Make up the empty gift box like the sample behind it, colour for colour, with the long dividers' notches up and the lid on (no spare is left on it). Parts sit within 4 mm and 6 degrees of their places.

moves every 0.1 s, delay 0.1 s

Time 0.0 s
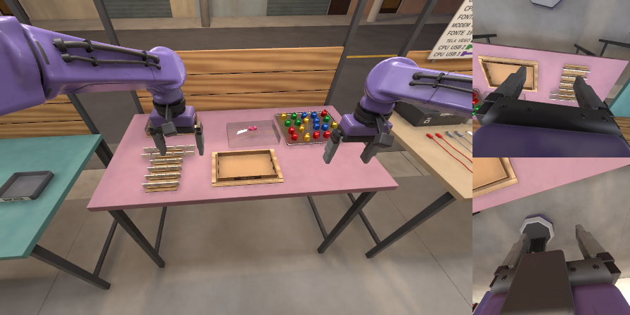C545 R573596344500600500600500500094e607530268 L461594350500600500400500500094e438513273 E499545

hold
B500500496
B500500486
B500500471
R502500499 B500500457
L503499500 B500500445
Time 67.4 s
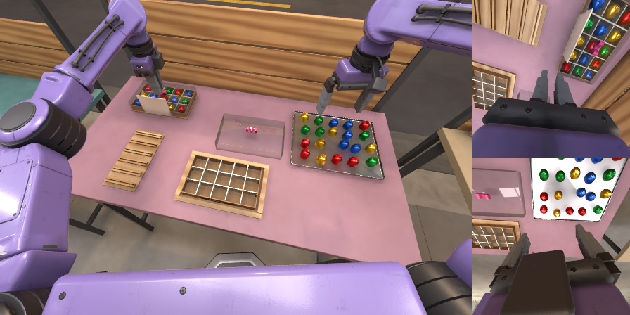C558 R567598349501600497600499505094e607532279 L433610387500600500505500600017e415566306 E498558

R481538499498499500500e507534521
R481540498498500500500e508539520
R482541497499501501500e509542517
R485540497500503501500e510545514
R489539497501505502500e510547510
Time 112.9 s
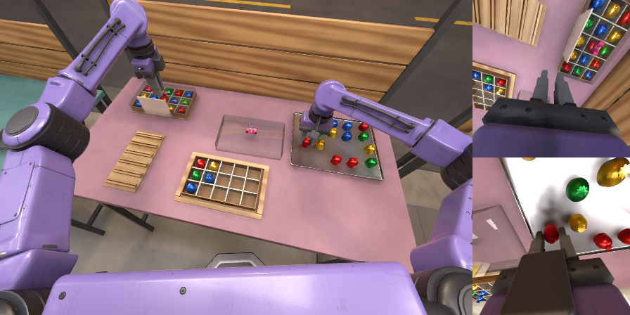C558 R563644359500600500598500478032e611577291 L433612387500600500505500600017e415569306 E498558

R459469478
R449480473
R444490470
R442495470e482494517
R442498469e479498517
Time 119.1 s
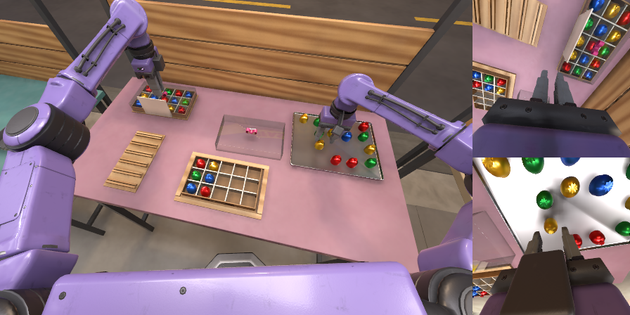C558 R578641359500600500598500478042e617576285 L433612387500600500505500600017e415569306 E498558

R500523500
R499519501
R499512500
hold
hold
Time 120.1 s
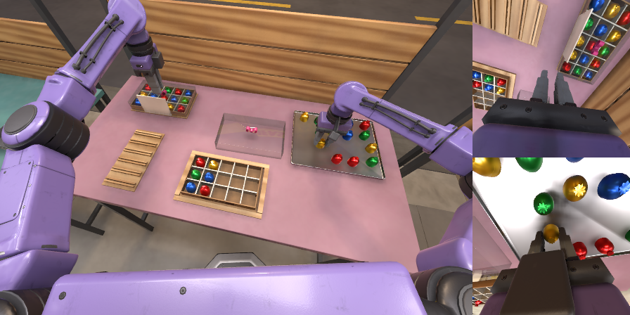C558 R578647359500600500598500478032e616577286 L433609387500600500505500600017e415568306 E498558

hold
R500500500500500500494
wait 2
R499487500
R497474499
R486462496
R471461491
R455469486e493490509 Le500500501
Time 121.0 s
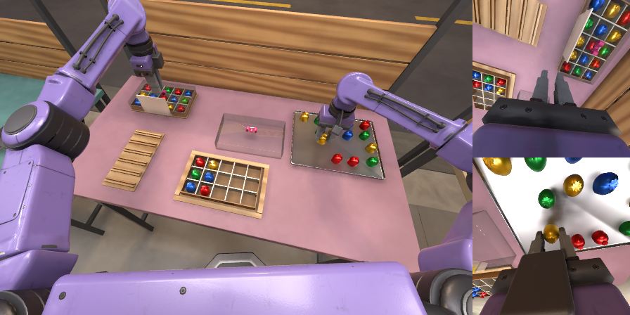C558 R573636358500600500598500478032e616573286 L433609387500600500505500600017e415568306 E498558

R444480483e489493514
R439490482e485497517
R437495481e481497520
R437498481e478497521
R437499480e473497524
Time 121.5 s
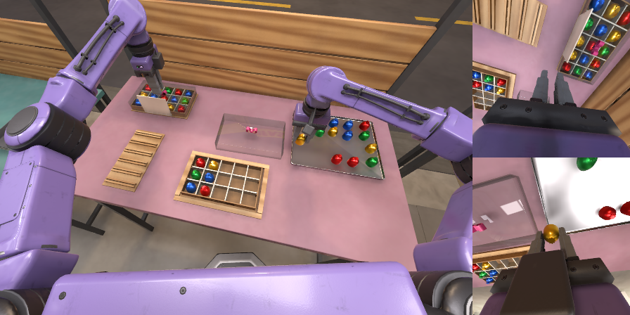C558 R547631350501600500598499478032e609571294 L433610387500600500505500600017e415569306 E498558

R437500481e472497523
R437500481e467495524
R437500481e463495524
R437500481e460496523
R437500481e456498522
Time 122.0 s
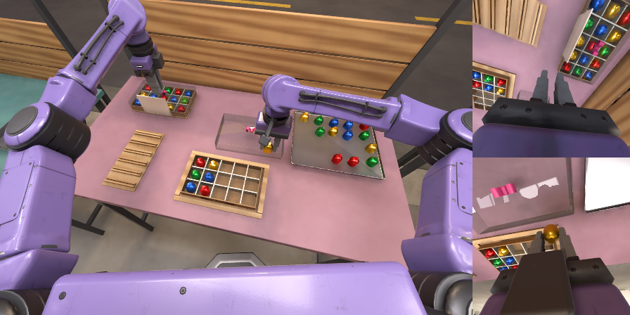C558 R519631341501600500598499478032e594569305 L433610387500600500505500600017e415569306 E498558

R437502481e453499520
R438507481e452502517
R441512482e452506514
R456522487e463511509
R474530492e478517504
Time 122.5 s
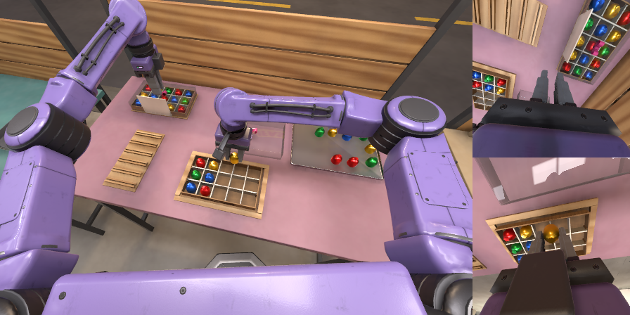C558 R493636333501600499598499478032e573571312 L433611387500600500505500600017e415569306 E498558

R490531496e492518501
R498525499e497515500
R500514500
R500506500
hold
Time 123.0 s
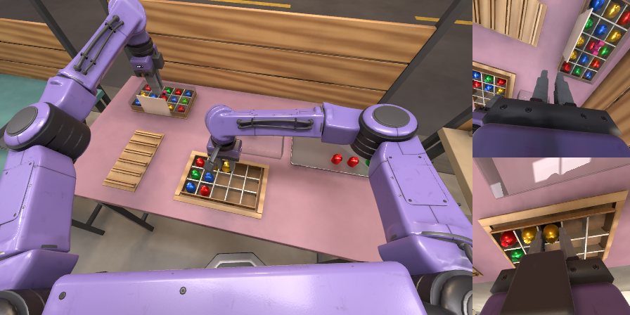C558 R490645332500600499598500478032e570576312 L433610387500600500505500600017e415569306 E498558

hold
hold
R501500501500500500510
R500500500500500500505
R500500500
hold
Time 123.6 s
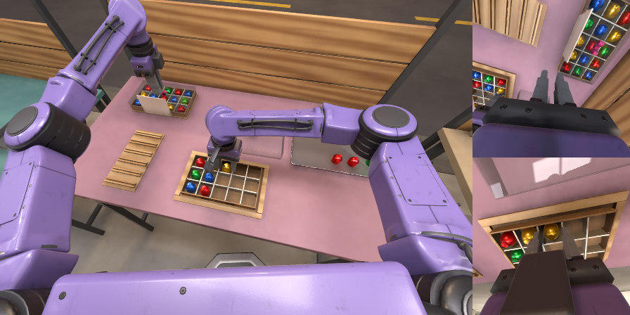C558 R490645333500600500598500478037e570576312 L433610387500600500505500600017e415569306 E498558

R501498500
R504487500
R510475501500500500505
R527471503e528485495
R547475504e544489489
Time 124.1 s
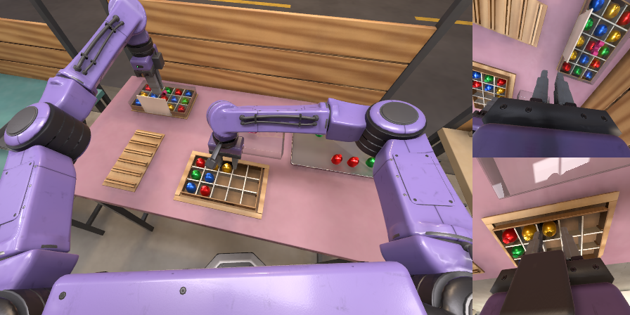C558 R494638333500600500598500478042e574571312 L433610387500600500505500600017e415569306 E498558

R562484505500500500500e555495483
R568491506e557498478
R569496506e554499474
R568499506e553502470
R568500506e550502466
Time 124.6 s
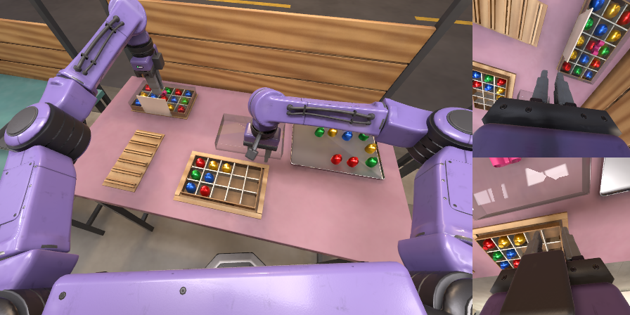C558 R522634336500600500598501478042e599570302 L433610387500600500505500600017e415569306 E498558

R568500506e545503465
R569500506e541502463
R569500506e537502462
R569501506e533502461
R569501506e528503461
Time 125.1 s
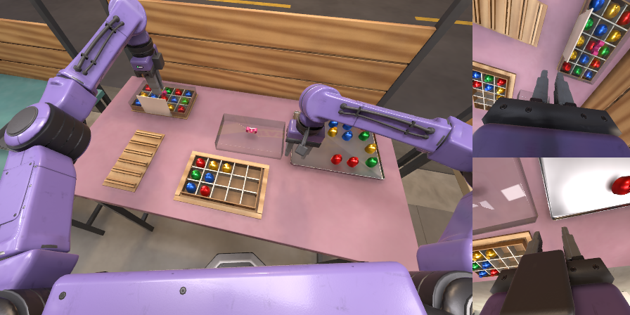C558 R552634338500600500598500478042e617572285 L433610387500600500505500600017e415569306 E498558

R568502506
R568503506
R564506506
R558509505
R543512504
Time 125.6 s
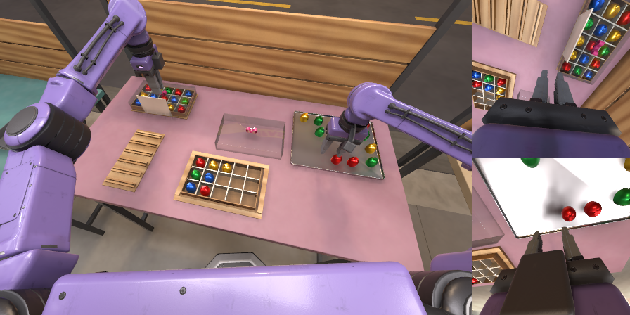C558 R581636341500600500598500478042e626572270 L433610387500600500505500600017e415569306 E498558

R529513503
R514510501
hold
hold
hold
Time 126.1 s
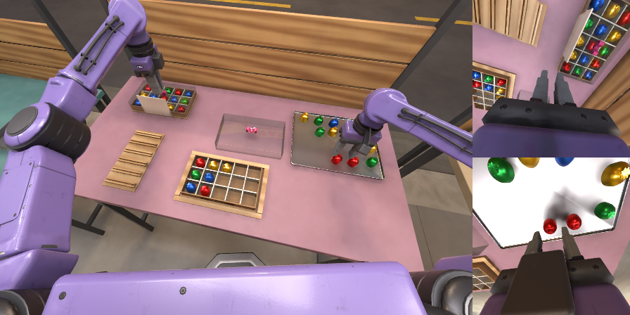C558 R589640342500600500598500478042e627573268 L433610387500600500505500600017e415569306 E498558

R499510500
R498519501
R498524500
R499519500
R499511500
hold
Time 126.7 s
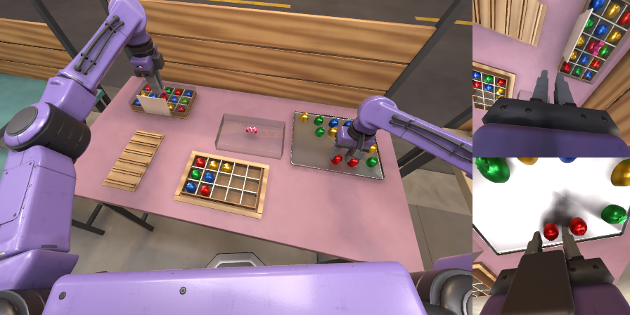C558 R588647342500600500598500478042e626574269 L433610387500600500505500600017e415569306 E498558

hold
R500500499
R500500499500500500485
hold
R500500500
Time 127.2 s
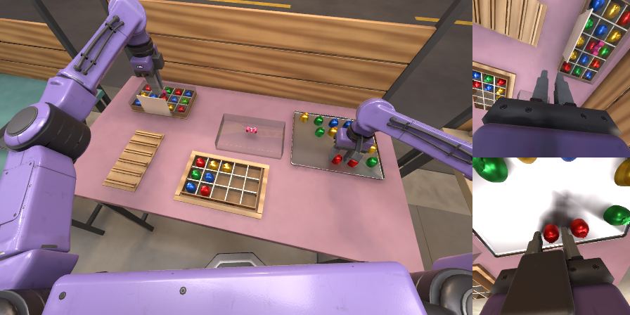C558 R588648342500600500598500478031e626574269 L433610387500600500505500600017e415569306 E498558

hold
hold
R500500500500500500495
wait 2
R500487500e501500497
R498474500e502497496
R486463497e501494499
R471461494e498493505
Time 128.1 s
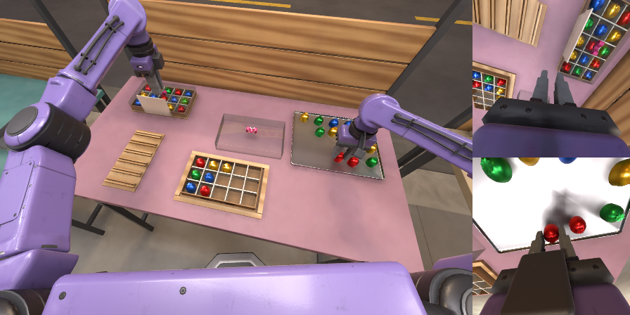C558 R587640341500600500598500478031e626573268 L433610387500600500505500600017e415569306 E498558

R454469490
R443480488
R437490487
R435496487
R435498486e480499533
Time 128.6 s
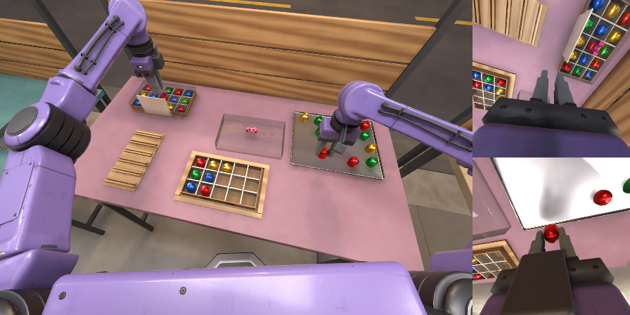C558 R563632337501600500598499478031e622571277 L433610387500600500505500600017e415569306 E498558

R435499486e477501534
R436500486
R436500486
R436500486e464495536
R435499486e461498535
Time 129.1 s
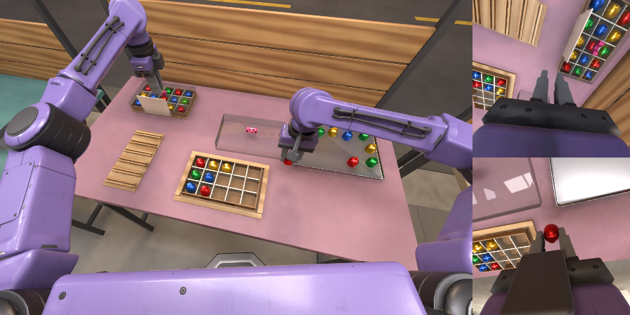C558 R534632331501600500598499478031e609569294 L433610387500600500505500600017e415569306 E498558

R435500486
R435500487
R436501487e450498528
R436502487e445500525
R436507486e444503521
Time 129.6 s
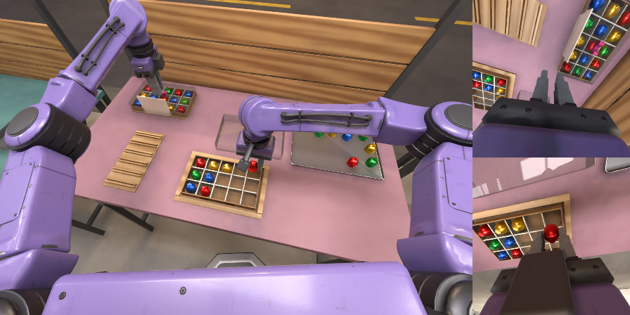C558 R505632325501600499598499478031e587569308 L433611387500600500505500600017e415569306 E498558

R440512487e446504516
R455523490e459512510
R473530495e475519505 Le501504500
R489530499e489520502 Le499498499
R497524500
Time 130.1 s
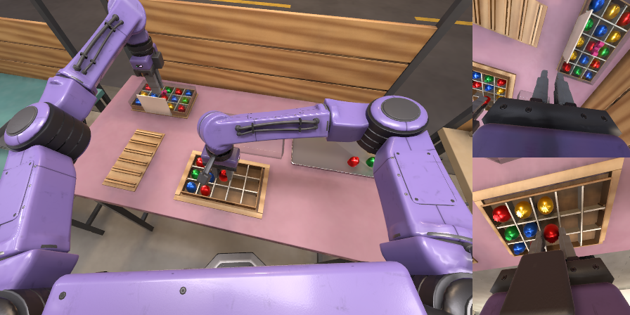C558 R487641321501600499598499478031e570573313 L433610387500600500505500600017e415569306 E498558

R500515500
hold
hold
hold
hold
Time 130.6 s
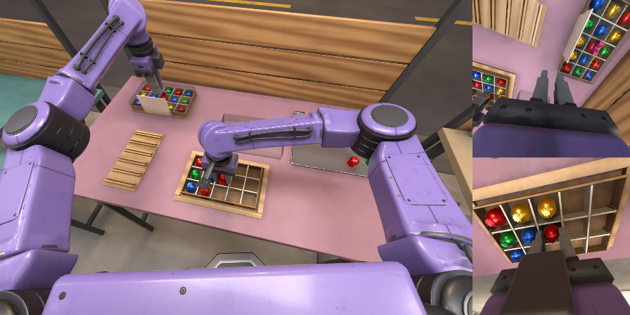C558 R487645321500600500598500478031e569575313 L433610387500600500505500600017e415568306 E498558

R501499500500500500510
R501499500500500500506
hold
R500500500
R500498500
R502488501
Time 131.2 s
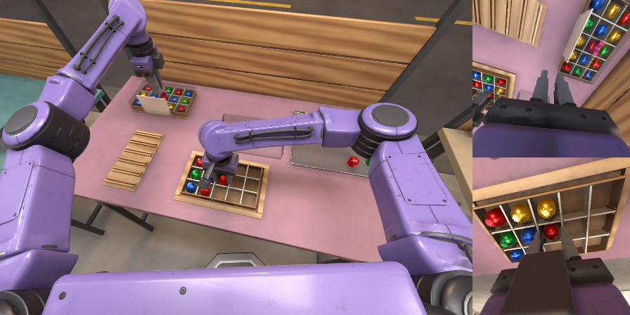C558 R487645321500600500598500478037e569575313 L433610387500600500505500600017e415568306 E498558

R507476504500500500505e510487499
R522472513e523487497
R539475521e535490492
R551484529e545493488
R556490531e544497486
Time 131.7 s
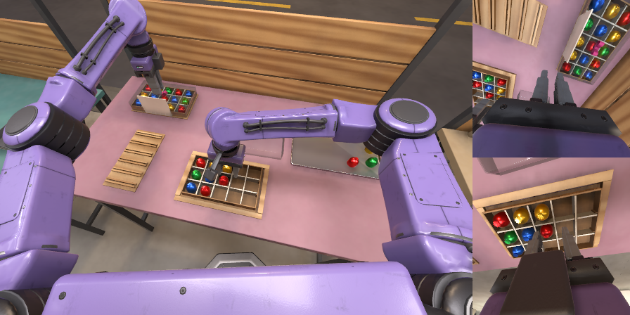C558 R496636326500600500598500478042e581570310 L433610387500600500505500600017e415569306 E498558

R557496532e544501483
R557498532e541504482
R557500531e536504481
R558499532e533503481
R558500532e529502481
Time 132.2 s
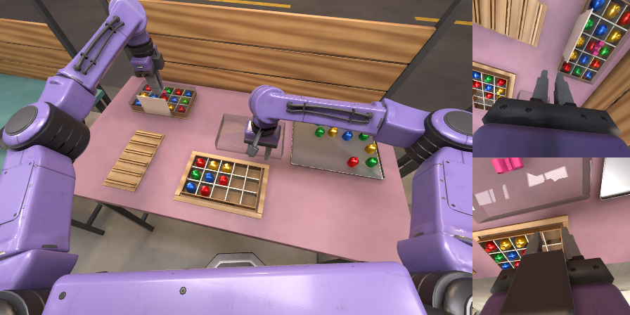C558 R521634340500600500598500478042e598572302 L433610387500600500505500600017e415568306 E498558

R558501532e525505482
R557500532
R557500531
R557500532
R557500532e511504490
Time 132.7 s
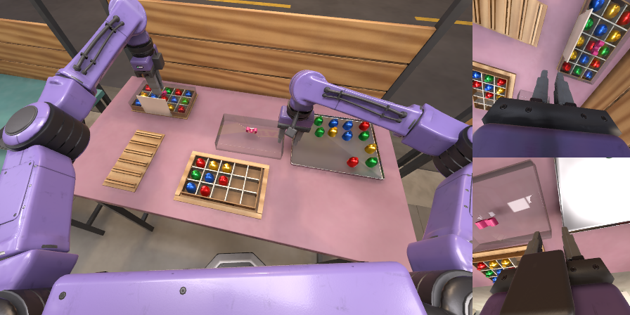C558 R547634354500600499598500478042e607573295 L433610387500600500505500600017e415568306 E498558

R557501532e508507492
R556503531
R553506529
R547509526
R535512520
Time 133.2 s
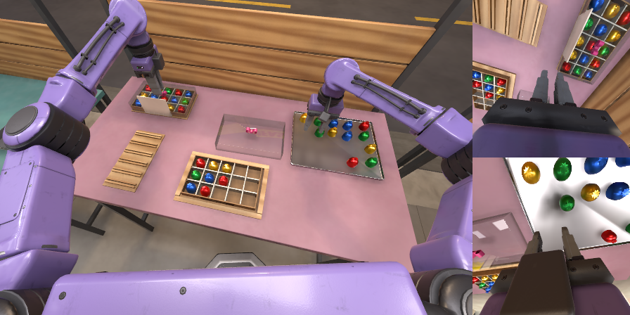C558 R572636368500600499598500478042e609575293 L433611387500600500505500600017e415569306 E498558

R522513513
R510510507
R503505502
hold
hold
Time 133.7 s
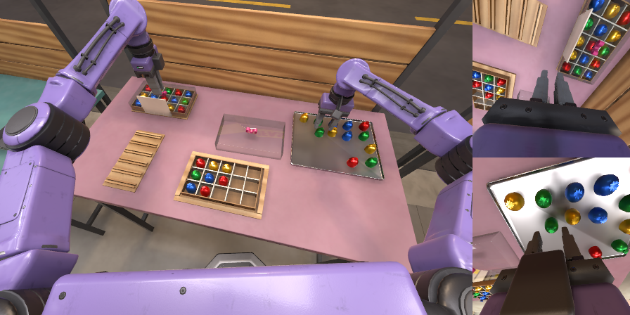C558 R580640373500600499598500478042e608576294 L433611387500600500505500600017e415569306 E498558

R500500500
R500502500
R501510501e499508500
R501519501
R501522501
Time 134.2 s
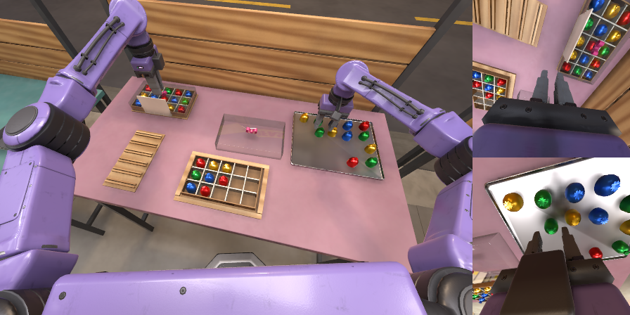C558 R580643373500600500598500478042e608578294 L433610387500600500505500600017e415568306 E498558

R500519501
R501511500
R500505500
hold
hold
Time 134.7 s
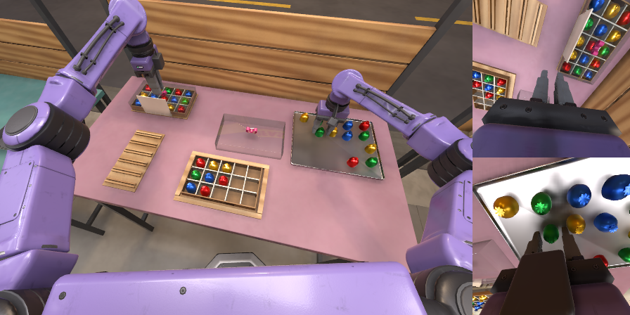C558 R581648373500600500598500478042e607580295 L433610387500600500505500600017e415568306 E498558

hold
R500500500500500500485
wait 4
R500499499500500500494
hold
hold
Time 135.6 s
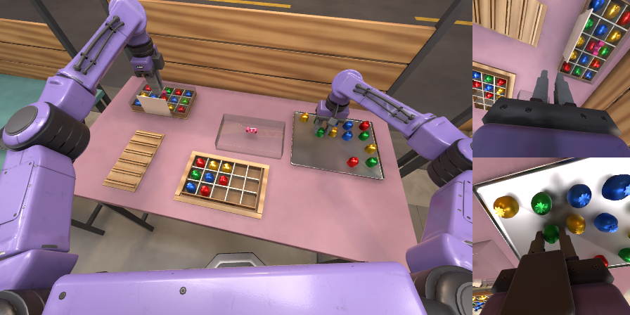C558 R581648373500600500598500478032e607580295 L433610387500600500505500600017e415568306 E498558

R500500500
hold
R500493500
R500481500
R493468496
R482461488e507485495
R467464478e508487493
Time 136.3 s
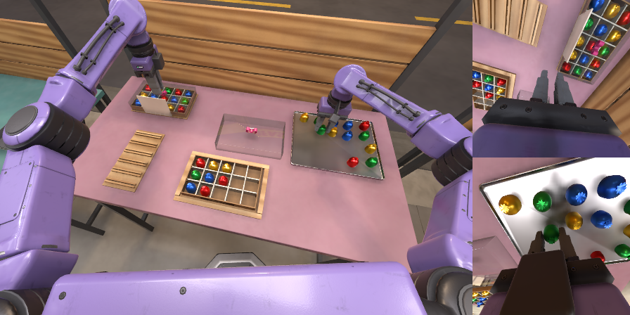C558 R579641372500600500598500478032e609576294 L433610387500600500505500600017e415568306 E498558

R456475470e505491496
R449485466e504493496
R445493464e500495500
R444497463e497496503
R444499462e493496507
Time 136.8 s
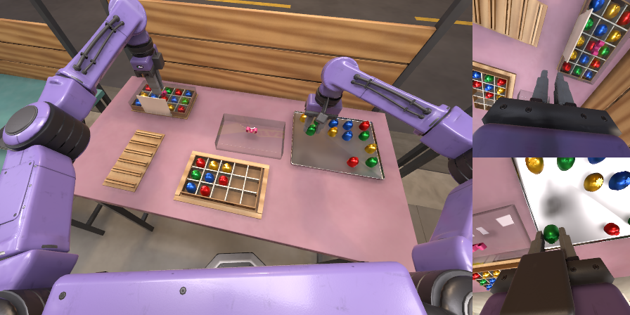C558 R559631359501600500598500478032e610572293 L433610387500600500505500600017e415568306 E498558

R444500462e491497509
R445500462
R444500462
R445500463e480494516
R445500463e476498518
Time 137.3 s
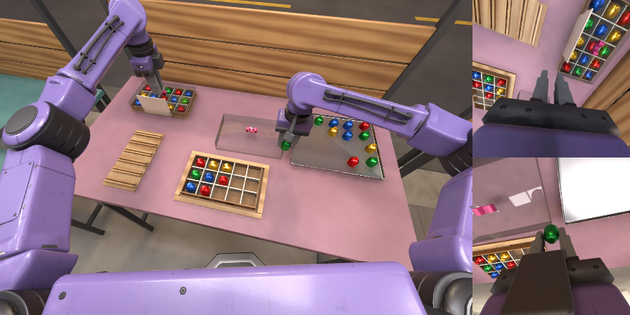C558 R534631342501600500598499478032e604570298 L433610387500600500505500600017e415568306 E498558

R445500463
R445500463
R445500463e463495520
R445500463e460497519
R445501463e458496517
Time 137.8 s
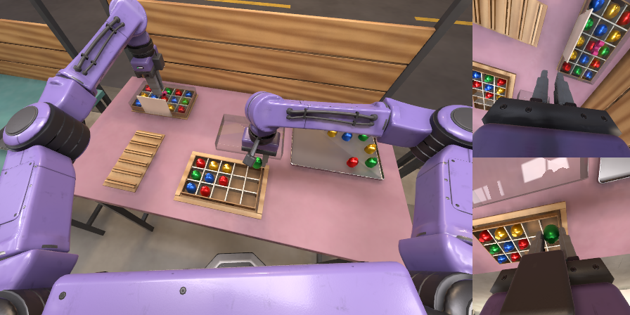C558 R510632326501600500598499478032e589569307 L433611387500600500505500600017e415569306 E498558

R446505463e455497515
R447509464e452500513
R456516470e457508510
R469527479e470516507
R484532489e484519503
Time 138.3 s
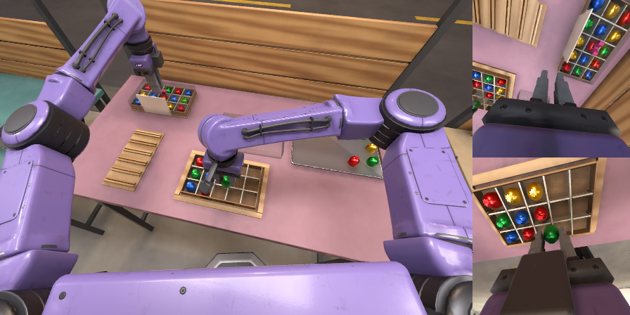C558 R487635311501600500598499478032e569569313 L433610387500600500505500600017e415568306 E498558

R495529496e494518501 Le500503500
R500519500
hold
R500504500
hold
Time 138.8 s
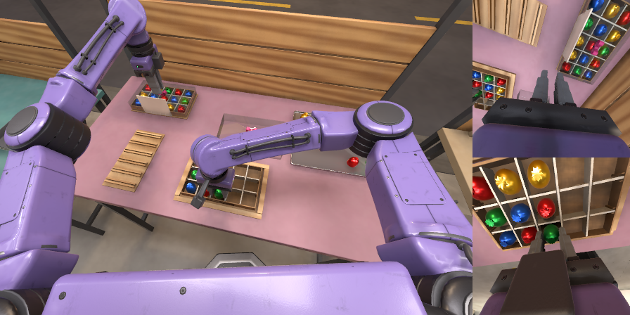C558 R485645309500600500598500478032e567574313 L433610387500600500505500600017e415569306 E498558

hold
hold
R501499500500500500510
R500499500500500500505
hold
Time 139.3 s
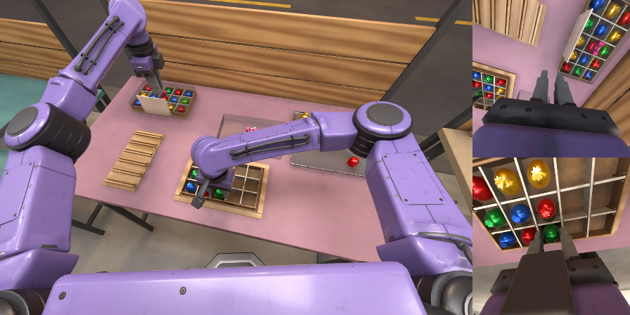C558 R485645309500600500598500478042e567574313 L433610387500600500505500600017e415569306 E498558

R500500500
R502494500
R504482501
R515473504500500500505e517486498
R533473507e535486493
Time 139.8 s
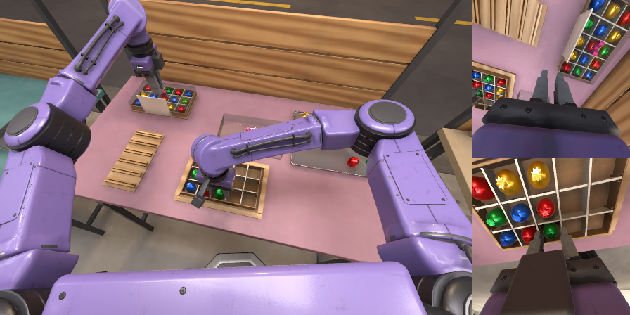C558 R485642309500600500598500478038e569571313 L433610387500600500505500600017e415569306 E498558

R549479510500500500500e551490488 Le500498501
R559487512e557495483
R562492514e559497478
R564498513e560501472
R563500513e557503468
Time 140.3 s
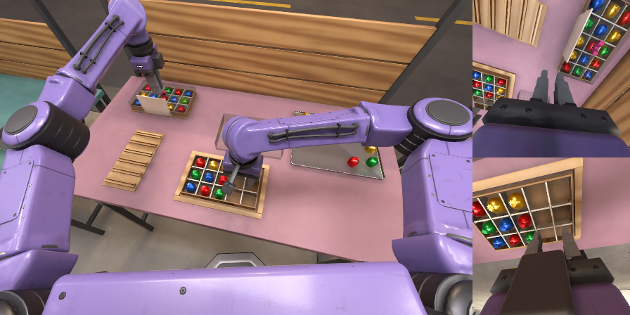C558 R508634314499600500598501478042e593569305 L433610387500600500505500600017e415568306 E498558

R563500514e554504464
R563500514e548505462
R564501514
R564501513
R563501513
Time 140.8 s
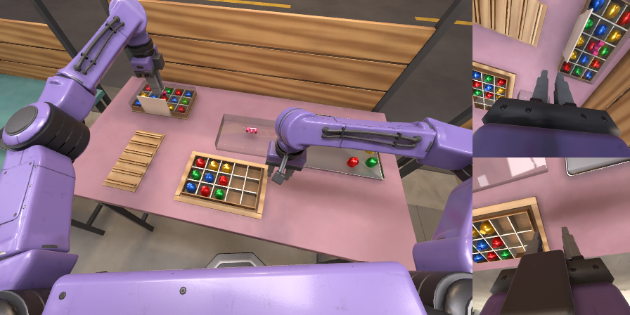C558 R536635321499600500598501478042e615571287 L433611387500600500505500600017e415568306 E498558

R563500514e530504457
R563500514e526505459
R564500514e521505460
R564500514
R563501514
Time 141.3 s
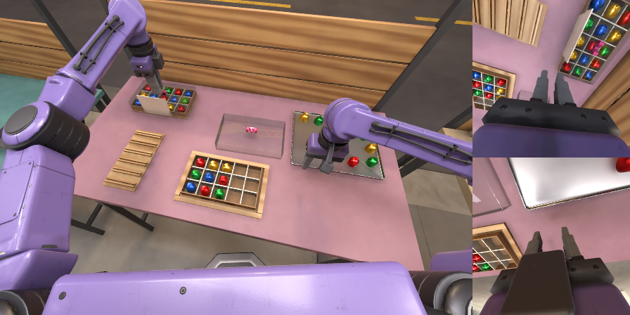C558 R564634327500600500598500478042e626572268 L433610387500600500505500600017e415568306 E498558

R563501513
R563500513
R563500514
R562501514
R562502514
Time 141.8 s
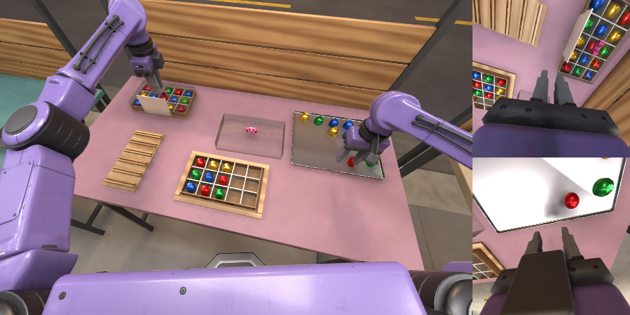C558 R592634333500600500598500478042e630572258 L433610387500600500505500600017e415568306 E498558

R560505513
R555507512
R545510510
R531513507
R518512504
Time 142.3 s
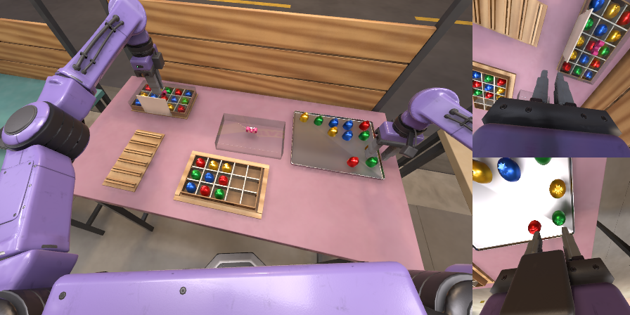C558 R616637338500600500598500478042e630572256 L433610387500600500505500600017e415568306 E498558

hold
hold
hold
hold
hold
R498510500
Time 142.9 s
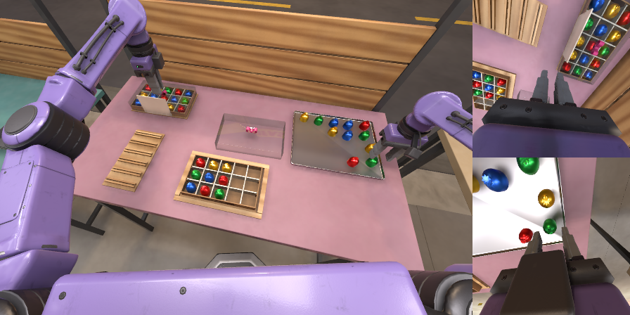C558 R619639339500600500598500478042e630572256 L433610387500600500505500600017e415568306 E498558

R497520500
R497524500
R499519500
R500511500
R500505500
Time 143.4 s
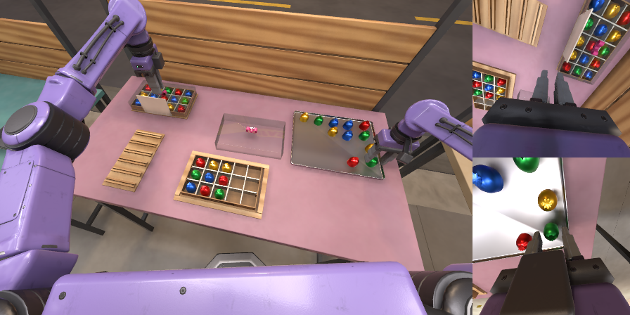C558 R619647339500600500598500478042e630573258 L433610387500600500505500600017e415568306 E498558

hold
hold
hold
R500499500500500500485
hold
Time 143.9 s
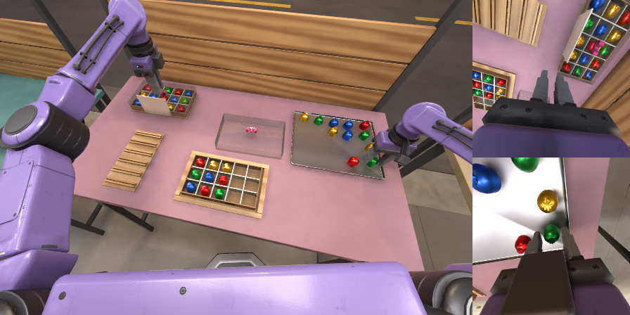C558 R619648339500600500598500478031e630573258 L433610387500600500505500600017e415568306 E498558

hold
hold
R500500500500500500494
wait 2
R500487499
R497473499
R484462499
R468461498
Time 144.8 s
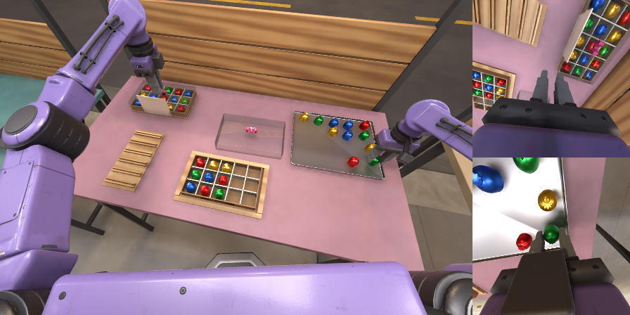C558 R618642339500600500598500478031e630572256 L433610387500600500505500600017e415568306 E498558

R452470496
R441480495
R435490495e496500517 Le499500500
R433496495e494501522
R432499495e492501526
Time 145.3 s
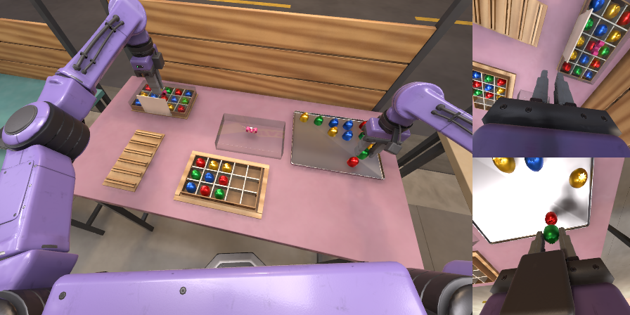C558 R596631337501600500598499478031e629571262 L433610387500600500505500600017e415568306 E498558

R432499495e490499529
R432499494
R433500494
R433500494
R433500495e476498540
